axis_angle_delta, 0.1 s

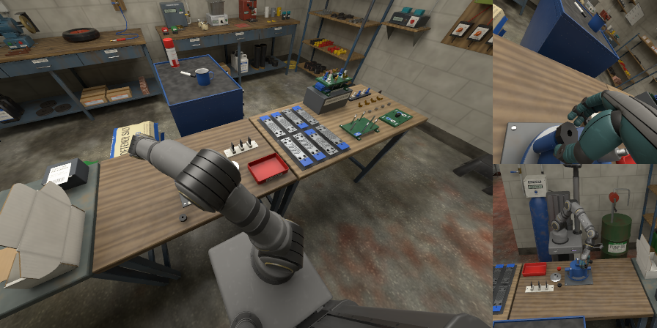R 528 183 133, 0 2 -100, 74 -67 -2, 37, tips 13 14 104, 20 64 105, 6 65 105. Base. Camera 7 125 659, 56 -28 -78, -45 -89 0

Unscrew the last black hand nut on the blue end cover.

position: -0.1 0.1 0.0; rotation: -0.03 0.00 -1.00 35.5; gripper: 2.8; thumb: 0.0 0.5 0.0; index: 0.0 -0.5 0.0; middle: 0.0 -0.5 0.0
base: 0.0 0.0 0.0
